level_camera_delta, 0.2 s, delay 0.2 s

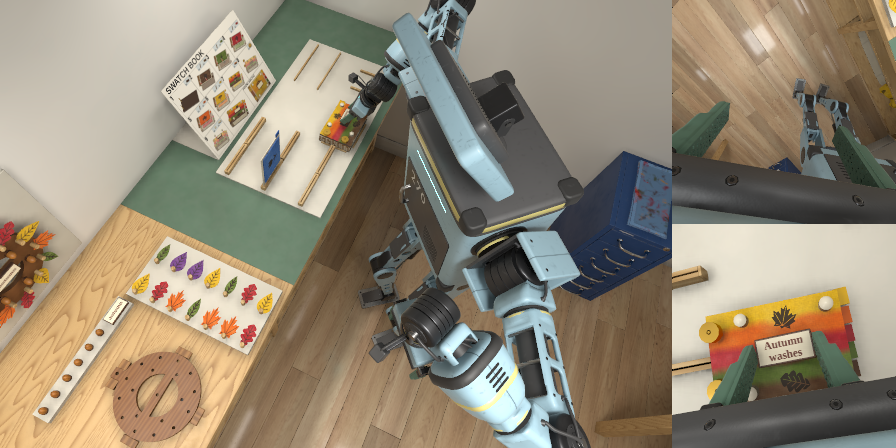R 118 1234 1068, -46 87 21, 41 0 91, 59. L 191 891 188, 0 100 0, -29 0 96, 110. Base. Camera 2120, 5 89 45, 100 -6 0

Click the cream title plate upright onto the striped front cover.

R501513501500503499490 L500500500
